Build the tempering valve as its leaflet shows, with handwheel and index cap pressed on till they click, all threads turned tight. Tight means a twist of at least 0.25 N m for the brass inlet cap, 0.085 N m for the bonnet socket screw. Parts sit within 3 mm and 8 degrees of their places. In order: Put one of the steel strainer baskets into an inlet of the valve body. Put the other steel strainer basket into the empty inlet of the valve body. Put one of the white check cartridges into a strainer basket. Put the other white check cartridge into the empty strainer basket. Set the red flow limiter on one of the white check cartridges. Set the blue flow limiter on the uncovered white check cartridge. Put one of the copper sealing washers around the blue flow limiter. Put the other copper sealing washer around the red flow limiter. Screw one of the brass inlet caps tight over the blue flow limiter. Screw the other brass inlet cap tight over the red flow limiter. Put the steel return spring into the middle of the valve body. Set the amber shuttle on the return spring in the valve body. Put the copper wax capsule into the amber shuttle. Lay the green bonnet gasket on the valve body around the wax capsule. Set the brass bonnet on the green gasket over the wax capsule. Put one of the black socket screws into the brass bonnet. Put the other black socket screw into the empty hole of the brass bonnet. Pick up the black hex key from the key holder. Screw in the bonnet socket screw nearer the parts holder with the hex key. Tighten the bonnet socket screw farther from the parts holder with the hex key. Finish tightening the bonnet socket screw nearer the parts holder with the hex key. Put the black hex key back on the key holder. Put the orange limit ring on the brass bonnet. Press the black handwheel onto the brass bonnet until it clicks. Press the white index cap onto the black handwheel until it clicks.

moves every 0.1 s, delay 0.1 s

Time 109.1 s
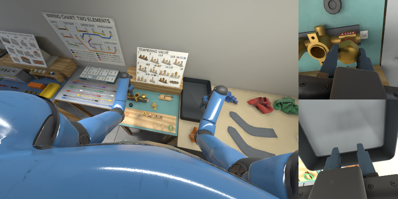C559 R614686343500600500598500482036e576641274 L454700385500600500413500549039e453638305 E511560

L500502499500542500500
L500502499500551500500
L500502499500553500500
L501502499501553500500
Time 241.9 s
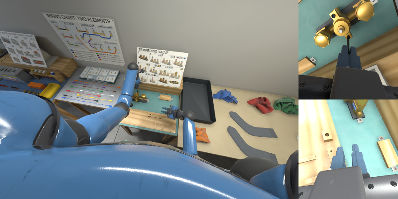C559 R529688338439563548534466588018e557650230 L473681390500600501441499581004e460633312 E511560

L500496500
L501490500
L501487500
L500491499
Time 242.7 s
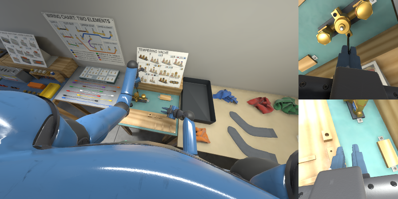C559 R529688338439563548534466588018e557650230 L473677390500600500442500581004e460633312 E511560

L499507500
L499506500
L500505500
L500504500
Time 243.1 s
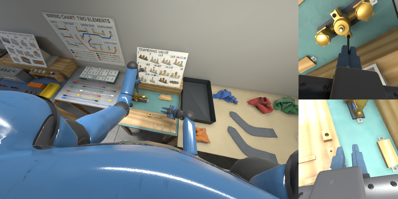C559 R529688338439563548534466588018e557650230 L473680390500600500441501581004e460632312 E511560

L500504500
L500503500
L500503499
hold
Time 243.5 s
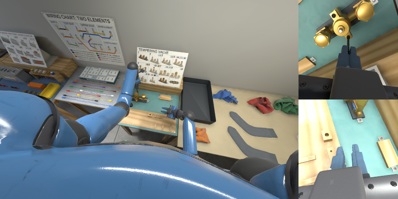C559 R529688338439563548534466588018e557650230 L473681390500600500441500581004e460632312 E511560

hold
L500502500500522500500
L500502500500545500500
L500502500500553500500
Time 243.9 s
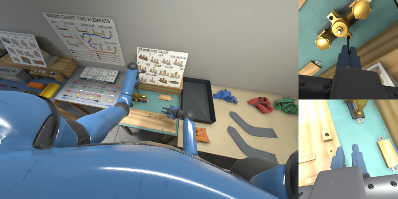C559 R529688338439563548534466588018e557650230 L473681390500600500461500592004e460633312 E511560

L500502500500554500500
L500502500500555500500
L500502500500555500500
L500502500500554500500
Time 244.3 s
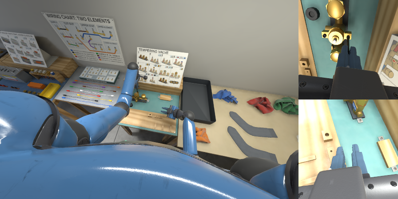C559 R529688338439563548534466588018e557650230 L473681390500600500540500592004e460633312 E511560

L499502500500554500500
L499502500500554500500
L500502500500554500500
L500502500500554500500
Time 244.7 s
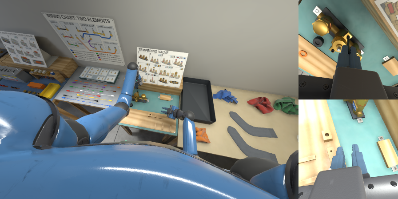C559 R529688338439563548534466588018e557650230 L473681390500600500597500524004e460633312 E511560

L500502500500555500500
L500502500500555500500
L500502501500554500500
L500502501500554500500
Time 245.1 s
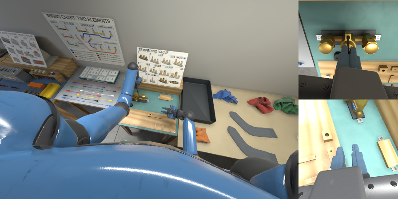C559 R529688338439563548534466588018e557650230 L473682390500600499584500446004e460632312 E511560

L500501500501555500500
L500501500501555500500
L500501501500554500500
L500501501500554500500
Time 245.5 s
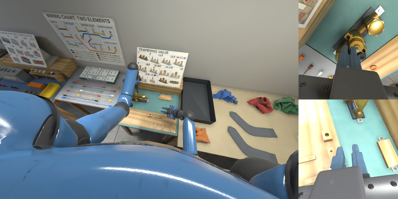C559 R529688338439563548534466588018e557650230 L473682390500600500527500404004e460633312 E511560

L500501500500554499500
L500501500500554499500
L500501500500554500500
L501501500501554500500
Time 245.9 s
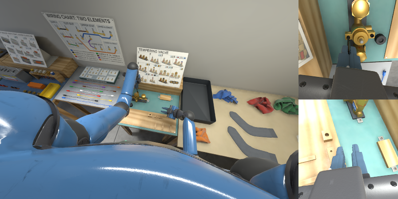C559 R529688338439563548534466588018e557650230 L473682390500600500448500414004e460633312 E511560

L500501500501554500500
L500501500500554500500
L500501500500550500500
L500499500500531500500
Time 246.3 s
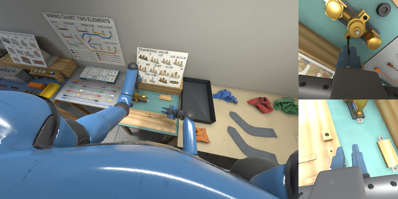C559 R529688338439563548534466588018e557650230 L473682390500600500401500487004e460633312 E511560

L500497500
L500495500
L500494500500497500500
L500497500500478500500
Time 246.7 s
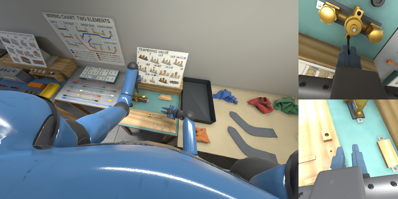C559 R529688338439563548534466588018e557650230 L473680390500600500400500495004e460633311 E511560

L500499500500457500500
L500500500500448500500
L500500500500446500500
L500500500500447500500
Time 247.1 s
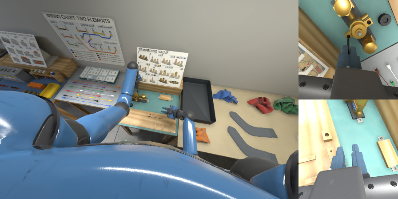C559 R529688338439563548534466588018e557650230 L473680390500600500422500437004e460633312 E511560

L500499499500447500500
L500499499500446500500
L500500500500446500500
L500500500500446500500
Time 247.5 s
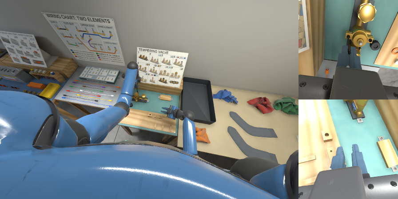C559 R529688338439563548534466588018e557650230 L473680390500600500502500400004e460633312 E511560

L500499500500446500500
L500500500500447500500
L500500500500447500500
L500499500500446500500
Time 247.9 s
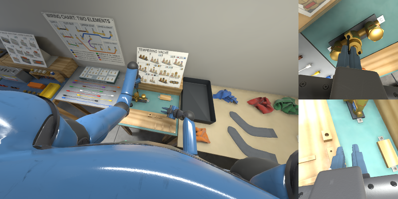C559 R529688338439563548534466588018e557650230 L473680390500600500574500433004e460632312 E511560

L500499500500446500500
L500500500500446500500
L500500499500447500500
L500500499500447500500
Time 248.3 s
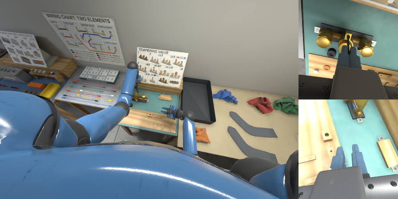C559 R529688338439563548534466588018e557650230 L473680390500600500600500498004e460632312 E511560

L500500500500446500500
L500499500500446500500
L500499500500447500500
L500500500500446500500
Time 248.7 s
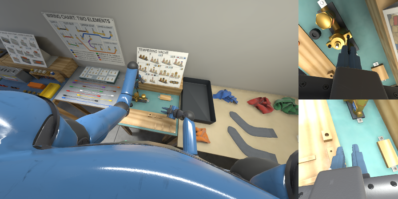C559 R529688338439563548534466588018e557650230 L473680390500600500563500578004e460632312 E511560

L500500500501446500500
L500500500501446500500
L500500499500446500500
L500499499500447500500
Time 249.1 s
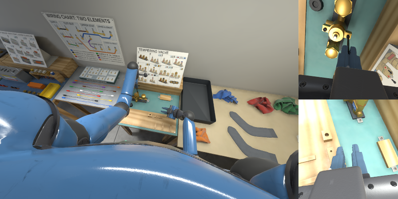C559 R529688338439563548534466588018e557650230 L473680390500600500485500599004e460633312 E511560

L500499500500450500500
L500502500500469500500
L500505500500489500500
L500505500
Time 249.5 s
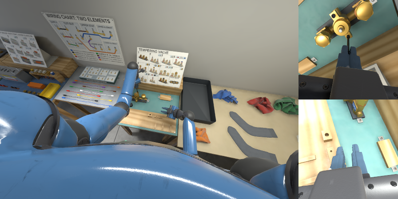C559 R529688338439563548534466588018e557650230 L473681390500600500442500581004e460633312 E511560

L500504500
hold
hold
hold
